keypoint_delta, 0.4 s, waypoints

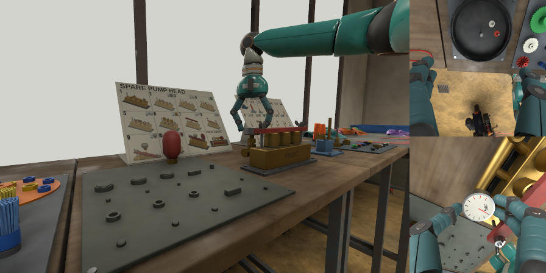R 142 24 534, 1 100 -1, 93 -1 -37, 47, tips 0 -32 146, 12 32 147, -12 32 147. L -577 -60 -107, 0 100 0, 82 0 57, 126, tips 0 75 145, 12 -74 147, -12 -74 147. Base. Head -34 6. Camera 132, 0 10 99, 100 0 0

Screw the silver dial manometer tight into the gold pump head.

R500494499491500467509500537t500500500i500500500m500500500 L500500500500500501500500501 B500500500
